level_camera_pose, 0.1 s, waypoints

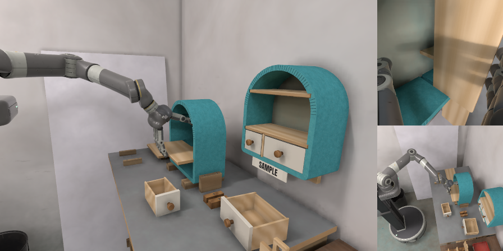R -47 262 930, 59 76 28, -69 65 -32, 152, tips 0 -96 174, 30 99 173, 0 99 174, -30 99 174. Base. Camera 466, 0 22 98, 100 -1 0
R488565483559576528431565468152t500500500i500500500m500500500r500500500 B500500500

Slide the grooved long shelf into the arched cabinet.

R498564487569565532442576472152t500503501i500494503m500494503r500494503
